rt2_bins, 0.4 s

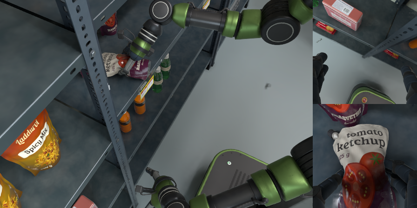R 663 24 953, 53 19 -83, 33 -94 0, 55, tips 0 -36 145, 12 37 147, -12 34 146. L 388 349 804, 50 6 -86, 34 -93 13, 126, tips 0 75 145, 12 -74 147, -12 -74 147. Camera 249 525 1665, 27 -48 -84, -87 -49 0

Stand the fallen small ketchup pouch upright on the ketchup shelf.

0 128 127 139 130 120 126 185 128 131 128 128 126 127 128 125 127 128 128 128 128 128 128 0 128 128 128 128 128 128 128 128 128
